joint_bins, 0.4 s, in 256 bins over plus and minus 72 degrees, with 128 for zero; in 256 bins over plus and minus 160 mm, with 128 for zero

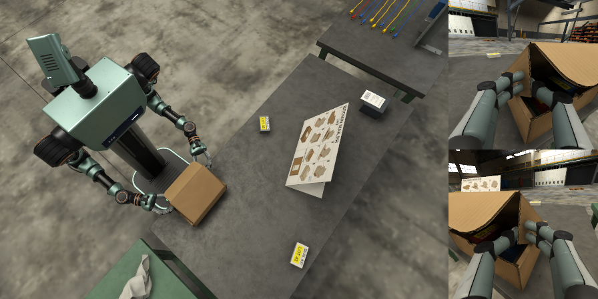R joints -34 -1 115 96 -28 -9, 430 -126 917, 88 47 -9, 47 -88 -2, 5, tips 0 -12 146, 12 10 146, -12 11 147. L joints -31 -1 113 93 -30 -7, 441 119 918, 87 -49 -8, -49 -87 1, 0, tips 0 11 146, 12 -6 146, -12 -6 146. Torso joints 751. Base. Camera 825 -113 2093, -29 29 -91, 79 61 -6

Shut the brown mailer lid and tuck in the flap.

122 144 138 124 131 148 26 128 126 128 128 131 128 128 130 128 128 128 128 127 128 128 0 128 128 128 128 128 128 128 128 128 128 128 128 128
